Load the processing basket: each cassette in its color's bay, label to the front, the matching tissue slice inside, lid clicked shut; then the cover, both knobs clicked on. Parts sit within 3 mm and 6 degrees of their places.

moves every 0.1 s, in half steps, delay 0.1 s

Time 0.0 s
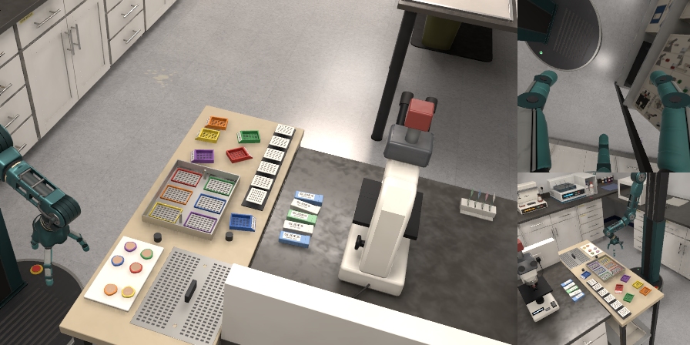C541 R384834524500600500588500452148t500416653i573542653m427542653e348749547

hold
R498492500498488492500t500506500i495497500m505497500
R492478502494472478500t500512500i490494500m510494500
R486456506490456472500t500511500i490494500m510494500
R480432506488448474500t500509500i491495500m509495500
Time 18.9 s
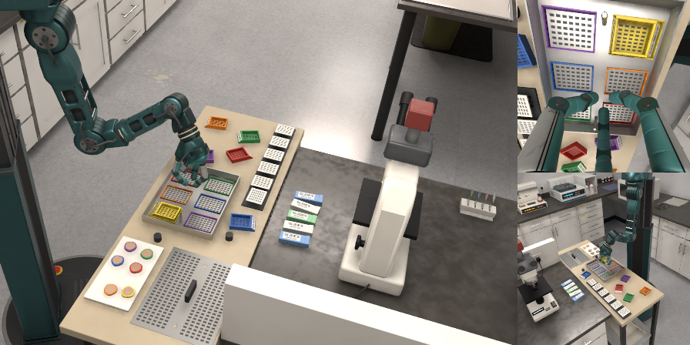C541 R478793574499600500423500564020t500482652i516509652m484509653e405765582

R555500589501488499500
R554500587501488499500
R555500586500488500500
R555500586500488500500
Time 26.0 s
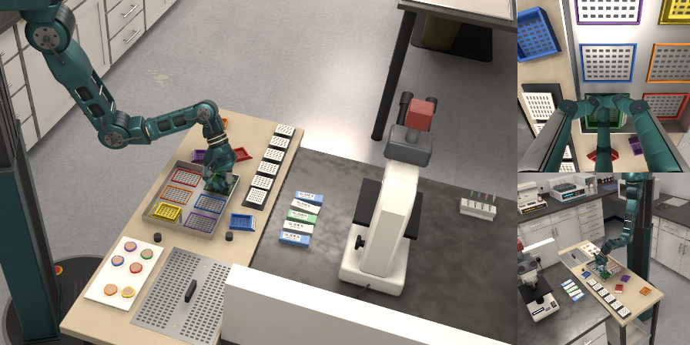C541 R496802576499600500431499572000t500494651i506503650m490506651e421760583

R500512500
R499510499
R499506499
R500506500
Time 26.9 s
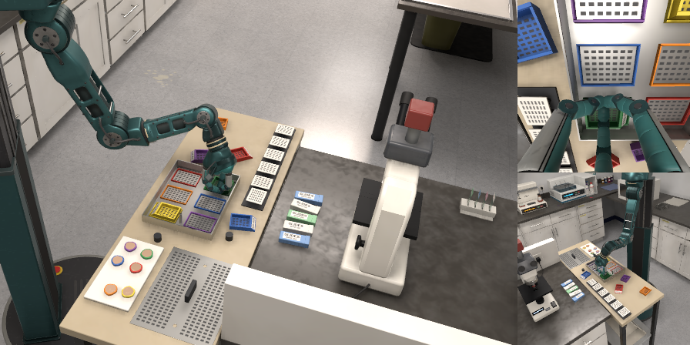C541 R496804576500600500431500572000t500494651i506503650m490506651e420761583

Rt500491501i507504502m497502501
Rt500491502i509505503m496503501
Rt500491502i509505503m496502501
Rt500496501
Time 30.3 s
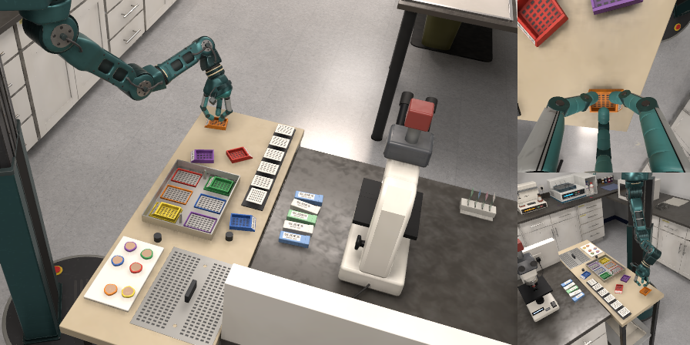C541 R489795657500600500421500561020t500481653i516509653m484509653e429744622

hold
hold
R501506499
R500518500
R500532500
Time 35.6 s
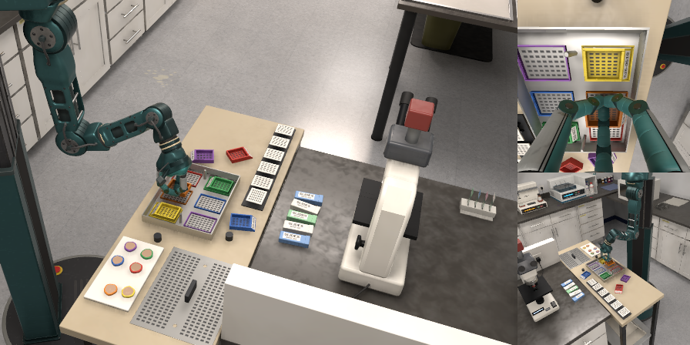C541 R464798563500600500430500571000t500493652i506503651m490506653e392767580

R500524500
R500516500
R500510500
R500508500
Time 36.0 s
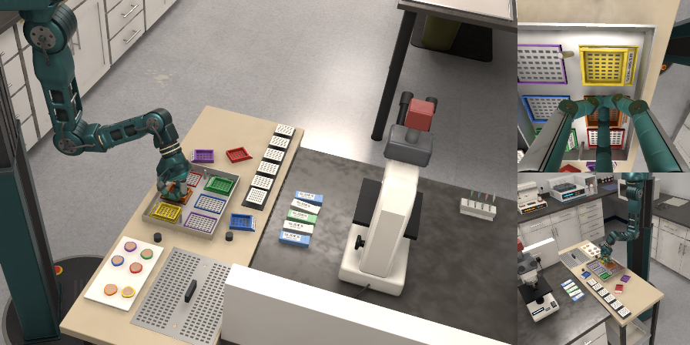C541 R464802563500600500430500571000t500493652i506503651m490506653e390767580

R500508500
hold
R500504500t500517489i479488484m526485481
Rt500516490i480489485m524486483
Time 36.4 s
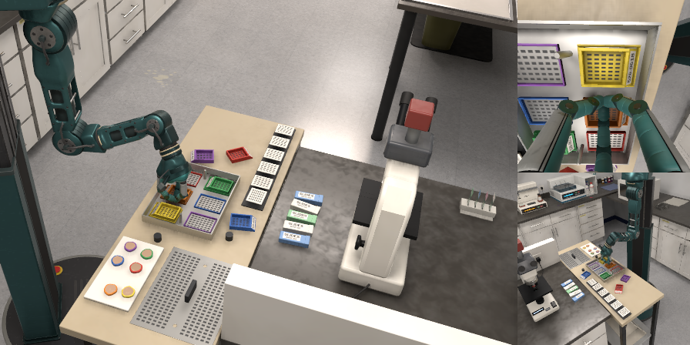C541 R464804563500600500430500571000t500493652i506503651m490506653e389767580

hold
Rt500518488i478487482m527484480
Rt500515491i481489486m524486484
R500500500t500510494i487492491m518490489
R500498500t500499498i499499498m506497496
Rt500492500i507504501m497502499
Rt500491501i508505502m496502500
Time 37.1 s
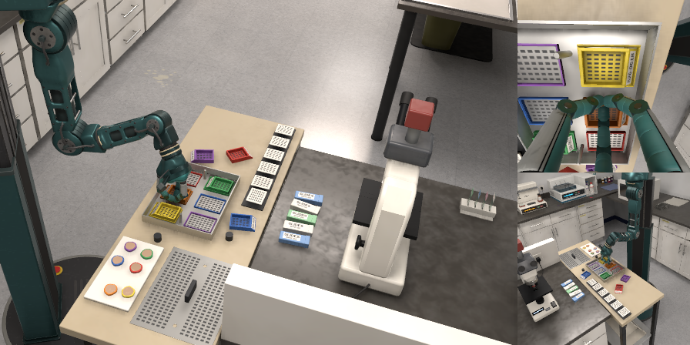C541 R464804563500600500430500571003t500491651i507504651m489506653e389767580

Rt500491502i509505502m496502500
Rt500497501i505503501
Ri501501500m499500500
Rt500501500
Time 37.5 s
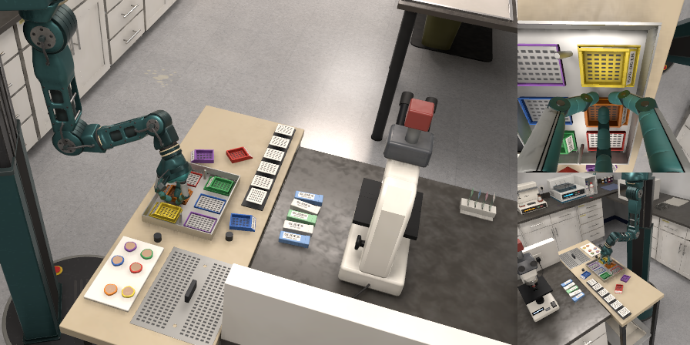C541 R464804563500600500430500571018t500483653i515509652m485508652e389767580

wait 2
R499486501t500499500
R500474506500498500500t500498500i501501500m499501500
R510462522500494500500
R517460541500492500500
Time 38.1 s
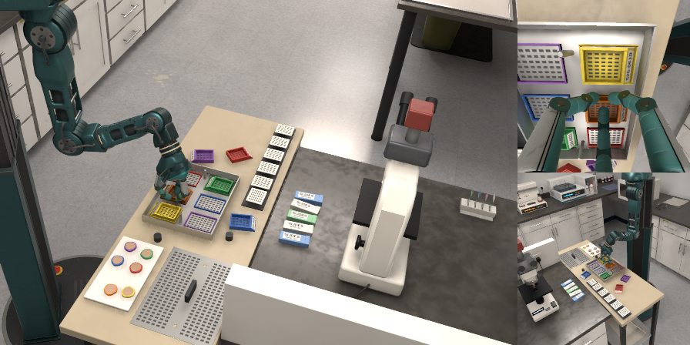C541 R464801564500600500429500571018t500482653i515509652m485508652e390767580

R525474568500486500500
R532490587500482500500
R536498596501480501500
R537500597501480501500
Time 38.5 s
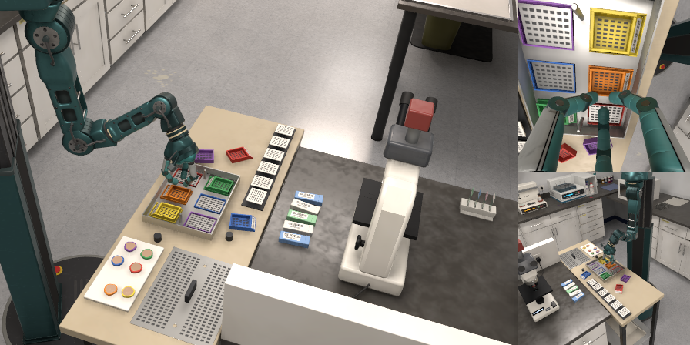C541 R469796577500600499423501564020t500481653i516509652m484509652e396766582

R536500598501480501500
R536500598501480499500
R534500591501482499500
R531500583503484500500
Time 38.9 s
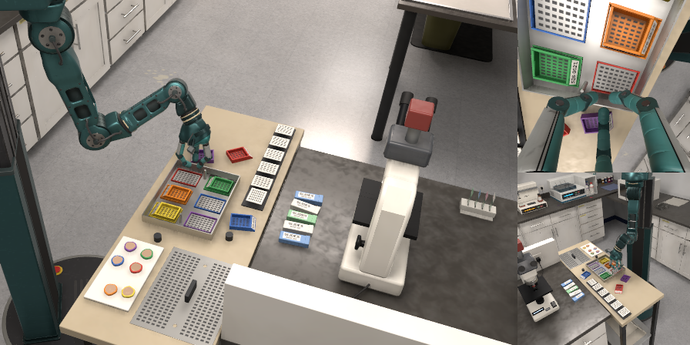C541 R477795598500600499414500552020t500481653i516509652m484509652e405765587

R521498558503488500500
R512500532501492499500
R505500512500496500500
hold
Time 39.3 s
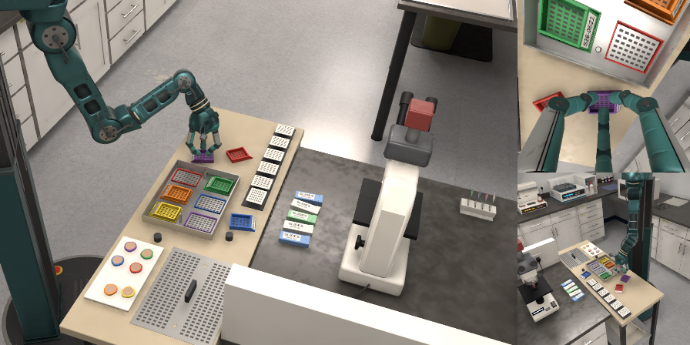C541 R482796610500600499410500544020t500481653i516509652m484509652e411763592

hold
R500500500
hold
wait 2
R500502500
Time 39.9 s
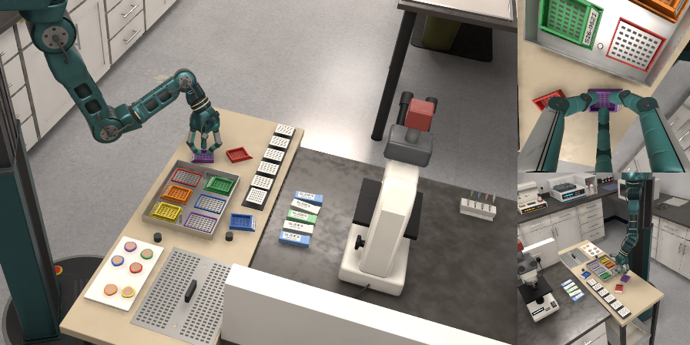C541 R482795611500600499410500543020t500481653i516509652m484509652e411763592

R500506500
R501518499501500499500
R503532500
R500544500501500501500
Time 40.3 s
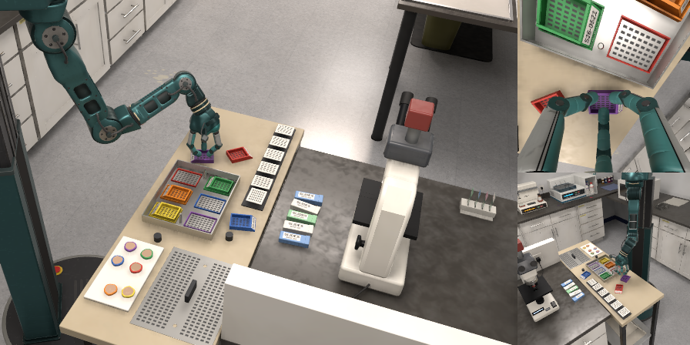C541 R482798611500600500410500543020t500481653i516509652m484509652e411763592

R500546500t500503500i498499500m502499500
R500536500t500505500i496498500m504498500
R500520500t500505500i496498500m504498500
R500508500t500505500i496497500m504497500
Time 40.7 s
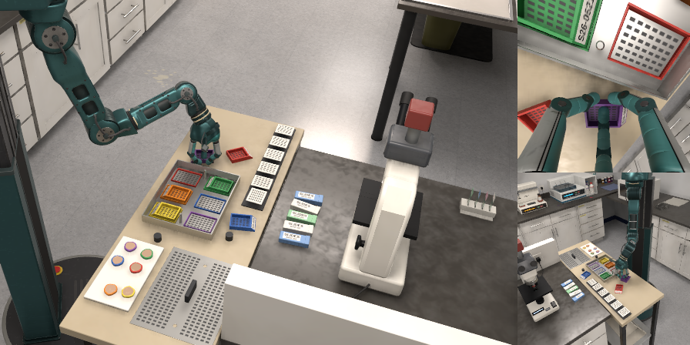C541 R482806611499600501410499543014t500485653i514508653m487508652e409763591

Rt500505500i496497500m504498500
Rt500500499i495497500
Rt500499499i495497499m499500500
Ri494497499
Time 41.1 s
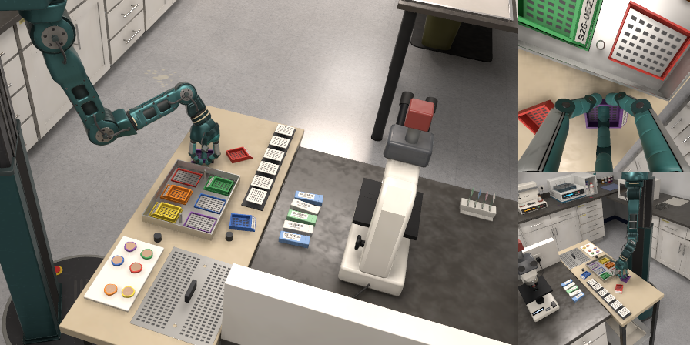C541 R482806611500600501410500543008t500487653i510506654m490506652e409764590

Rt500501500i497498499m501500500
Rt500510495i486492491m512493493
Rt500519489i476486481m523487484
Rt500523485i469482473m530483476
Rt500520487i471483475
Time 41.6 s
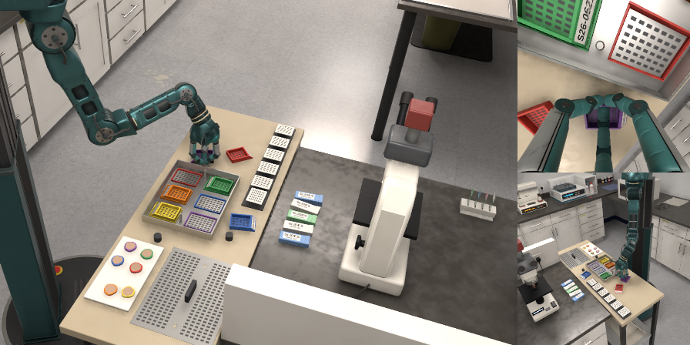C541 R482807611500600501410499543002t500492650i507504652m490506651e408764590

R500498500i472484476
R500488500
R501474496
R502450483499502499500
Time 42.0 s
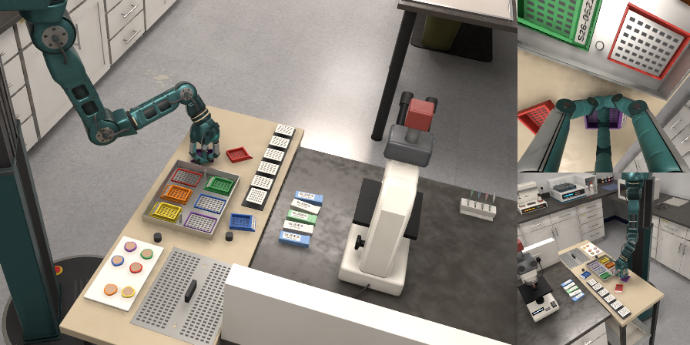C541 R482805611500600501410499543000t500493649i506503651m490506651e409764590

R502436462500506500500t500513492i478487483m523486484
R502444435500510500500i479488484m523487485
R503464412500512500500t500515491i476486481m525485482
R502484401500514500500t500518489i474485478m528484479
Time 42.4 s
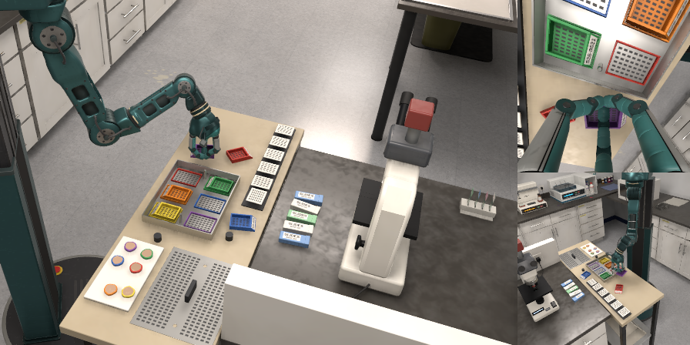C541 R483794601500600501412500548000t500493650i506503651m490506651e410763589

R502494398500514500500t500516490i475485479m527484480
R502500398499514501500t500514491i477487482m524486483
R502500398499514501500
R504500399500514500500t500515490i476486480m526485481
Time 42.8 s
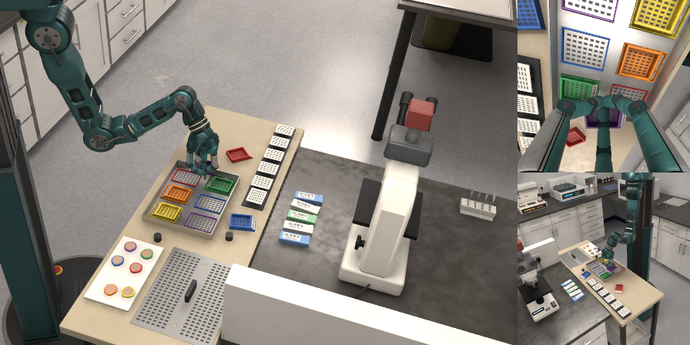C541 R483793579500600501417499556000t500493650i506503651m490506651e410764583

R503500396499514499500t500514491i477487482m524486483
R503500396497514500500t500512493i480489485m522488486
R502500398497514500500t500514491i477487482m524486483
R504500399499514499500t500516490i475485479m527484480
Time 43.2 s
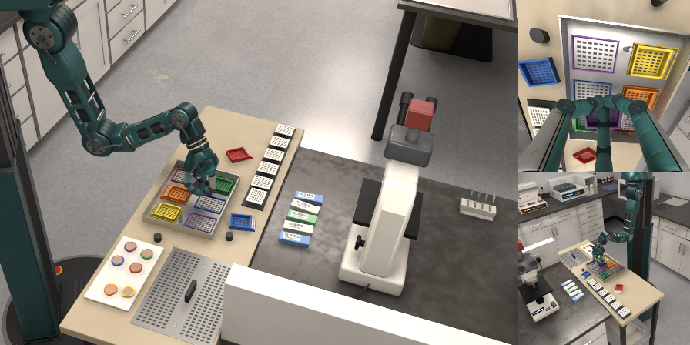C541 R484793557500600501424499565000t500493650i506503651m490506651e411763578

R503502403500514500500t500515490i476486480m526485481
R502510422500510500500t500513492i479488483m523487484
R501518442499508499500t500515490i476486480m526485481
R501520469t500517488i474485477m528484478
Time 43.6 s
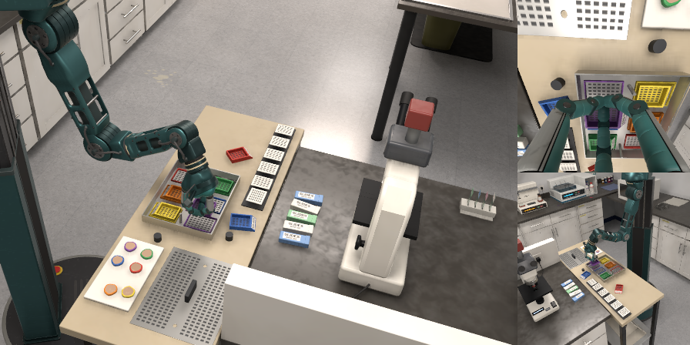C541 R484794539500600501429499571000t500493650i506503651m490506651e415762572

R499516489t500512493i479488485m522487485
R500510500i480489485
hold
hold
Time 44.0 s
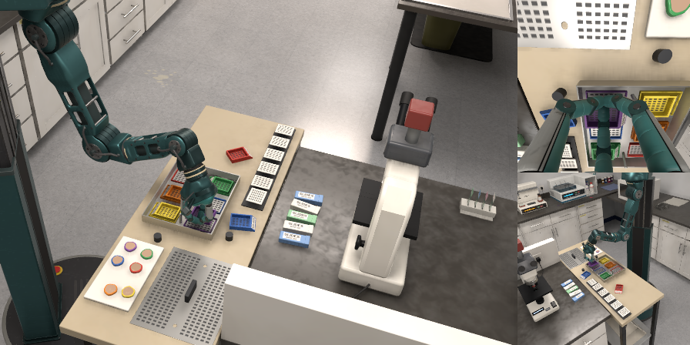C541 R484797536500600501430500572000t500493650i506503651m490506651e414762571

R500500500
hold
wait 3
R500502500499498501500
R500508500
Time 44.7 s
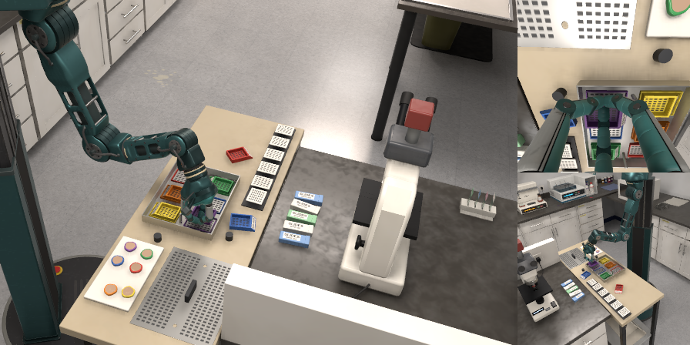C541 R484797536500600500430500572000t500493650i506503651m490506651e414762571

R500520500
R500528500
R500524500
R500516500
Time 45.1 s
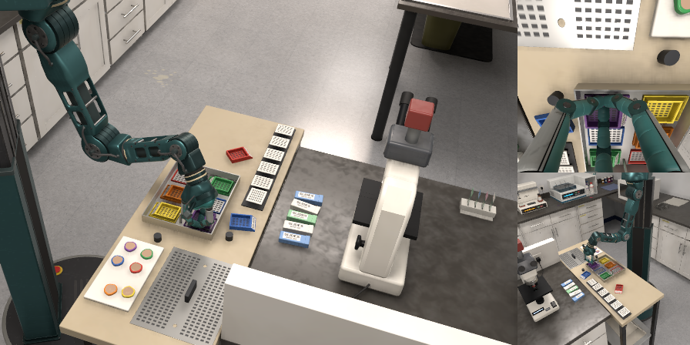C541 R485802536500600500430500571000t500493650i506503651m490506651e413762571

R500512500
R500510500
R500506500
R500504500
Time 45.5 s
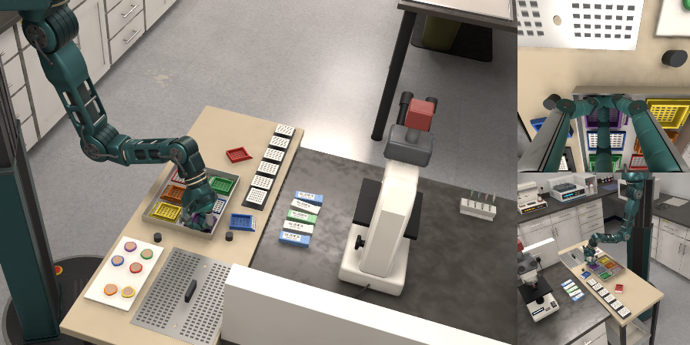C541 R485804536500600500430500571000t500493650i506503651m490506651e412763571

hold
Rt500513492i479488483m523487484
Rt500515490i476486480m526485481
Rt500518488i474485477m528484478
Ri473484476m529483477
R500500500t500512492i480489484m522487484
R500498500t500500499i495497495m508495495
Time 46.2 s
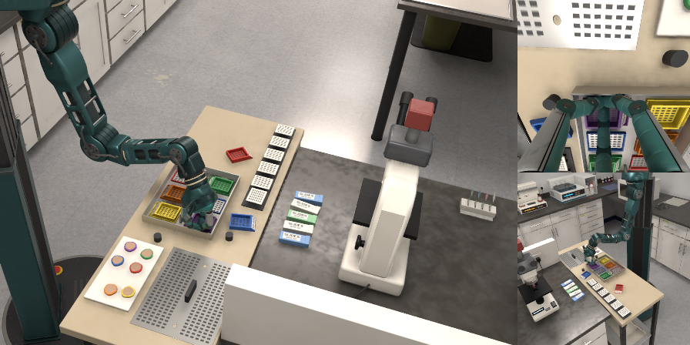C541 R485804536500600500430500571000t500493649i506503651m490506651e412763571

Rt500492503i507504501m497502501
Rt500491503i509505501m496503501
Rt500491503i509505502m496502501
Rt500496501i508505502
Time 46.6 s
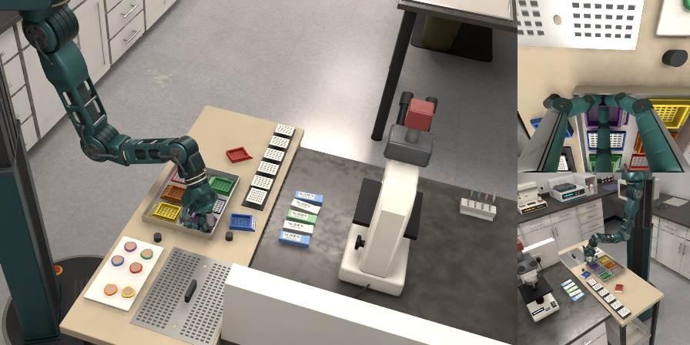C541 R485804536500600500430500571011t500485652i510506651m487508652e412763571

Rt500499500i507504502
Rt500501500
Ri506504503
Rm501500500
R497500497i507504503m500500499
R497490497t500499500m499500500
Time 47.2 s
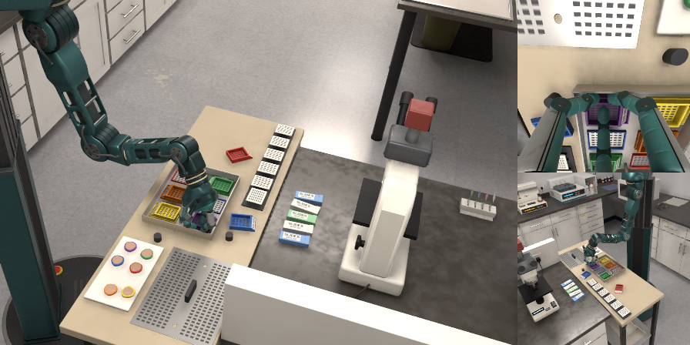C541 R485804537500600500430500571016t500484653i514508652m485508652e413763571

R501480499499502501500t500498500i507504502
R516466506500512500500
R532460518500524500500i501501500
R554470532500542500500i497498499
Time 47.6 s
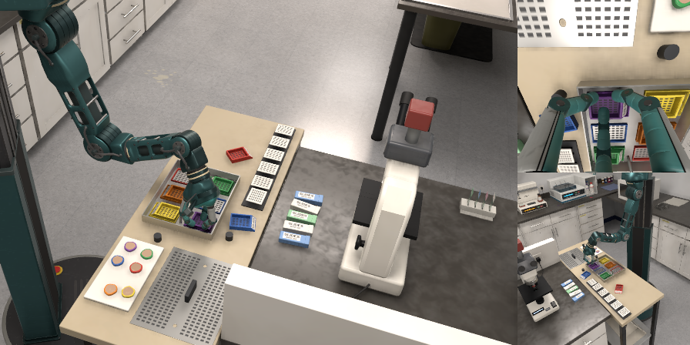C541 R487798537500600500434500575023t500482653i520512654m485509652e415762571

R571488541500556500500i496498499
R582498546500562500500i496498499
R585500546500564500500
R579500543500562500500
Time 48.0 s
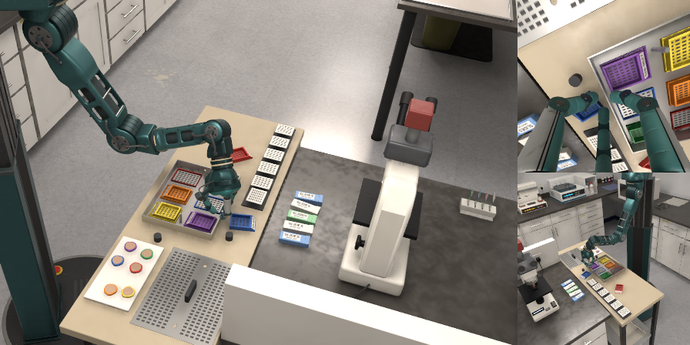C541 R502796546499600500469500595020t500482653i517510653m485509652e431755573

R568498538500554500500
R547498528500538500500
R526498515500522500500
hold
